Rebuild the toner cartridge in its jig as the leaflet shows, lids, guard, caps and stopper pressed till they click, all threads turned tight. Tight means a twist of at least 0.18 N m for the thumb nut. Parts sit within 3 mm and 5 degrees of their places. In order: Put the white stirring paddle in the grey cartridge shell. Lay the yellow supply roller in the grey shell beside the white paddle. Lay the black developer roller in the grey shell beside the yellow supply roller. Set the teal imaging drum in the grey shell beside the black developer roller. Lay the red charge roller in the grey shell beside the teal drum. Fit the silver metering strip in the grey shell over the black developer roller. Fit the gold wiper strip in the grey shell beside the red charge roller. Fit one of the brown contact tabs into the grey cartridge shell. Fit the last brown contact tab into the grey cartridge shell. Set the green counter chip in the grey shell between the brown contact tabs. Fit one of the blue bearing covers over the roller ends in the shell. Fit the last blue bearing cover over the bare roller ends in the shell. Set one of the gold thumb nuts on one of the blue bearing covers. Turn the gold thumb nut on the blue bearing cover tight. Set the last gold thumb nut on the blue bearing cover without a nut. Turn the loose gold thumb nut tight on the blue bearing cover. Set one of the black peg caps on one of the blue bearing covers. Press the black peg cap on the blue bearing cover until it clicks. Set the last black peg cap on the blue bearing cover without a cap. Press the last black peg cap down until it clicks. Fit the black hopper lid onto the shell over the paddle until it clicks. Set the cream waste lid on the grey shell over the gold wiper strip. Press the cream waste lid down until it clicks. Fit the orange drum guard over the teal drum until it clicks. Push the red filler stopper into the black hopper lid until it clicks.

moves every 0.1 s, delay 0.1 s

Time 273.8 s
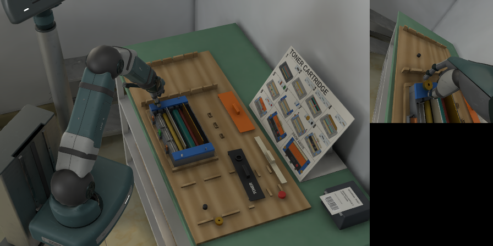C545 R475829608500600500533500594005t499532624i530560625m506545569e449714520

Rt514510499i494488496
Ri494489496
Rt514510497i494488495
Ri493488495
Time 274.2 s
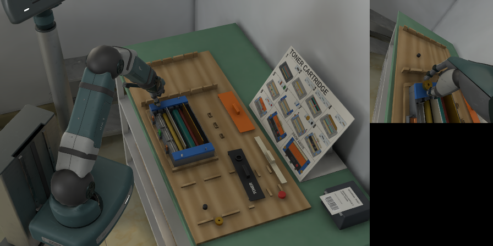C545 R475829608500600500533500594003t503534625i527559626m506545569e449714520

Rt514512496
Rt514514495i494487494
Rt514515495i495486494
Ri496485494
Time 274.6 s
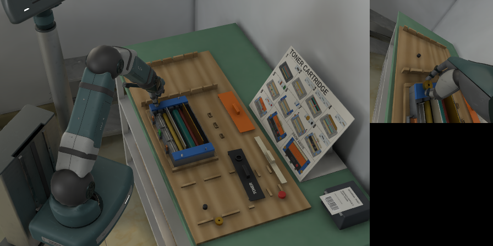C545 R475829608500600500533500594009t509530624i521563626m506545569e449714520

hold
Rt502498500i497502500
Rt501495499i498505500
Rt500495499i499505500
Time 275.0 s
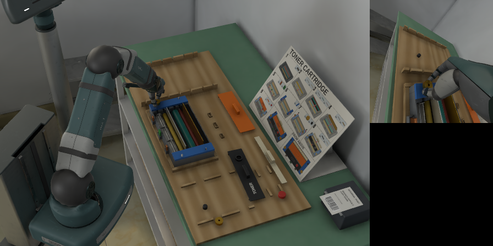C545 R475829608500600500533500594011t514528625i516564626m506545569e449714520

Rt496497500i505502500
Rt489501500i510499500
Rt485505500i514495500
Rt487508500i512493500
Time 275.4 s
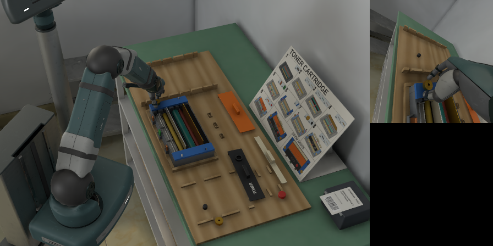C545 R475829608500600500533500594016t507525624i523568626m506545569e449714520

Rt496509500i505491499
Rt506513499i497488497
Rt512516498i492484495
Rt514510499i493488496
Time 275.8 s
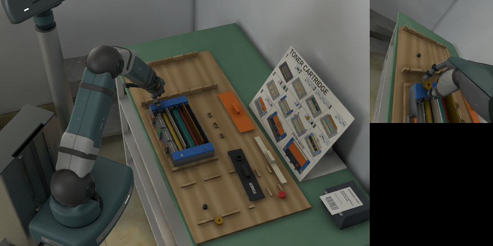C545 R475829608500600500533500594002t500534624i530558625m506545569e449714520

Ri493489496
R500500500t513510498
Rt513511497i493488495
Rt514512496
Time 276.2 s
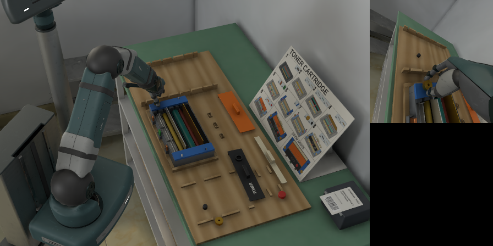C545 R475829608500600500533500594004t504533625i527559625m506545569e449714520

Rt514513495i494487494
Rt513515495i494486494
Rt512516494
hold
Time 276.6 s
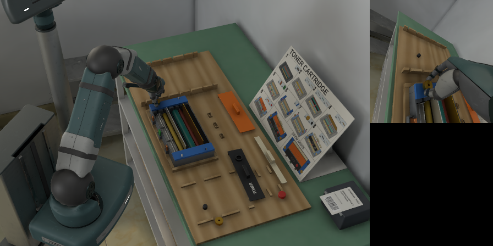C545 R475829608500600500533500594009t509529624i520562626m506545569e449714520

Rt504499500i498501500
Rt502497500i499504500
Rt501495500i499505500
Rt498496500i502503500
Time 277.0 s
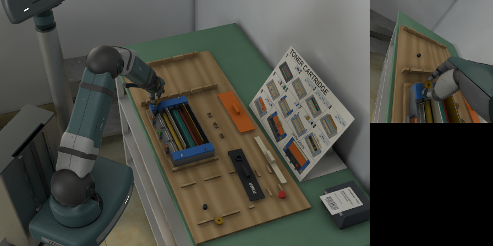C545 R475829608500600500533500594014t515527624i516566626m506545569e449714520

Rt491499500i507501500
Rt486504500i512496500
Rt485508500i513493500
Rt492509500i508492500
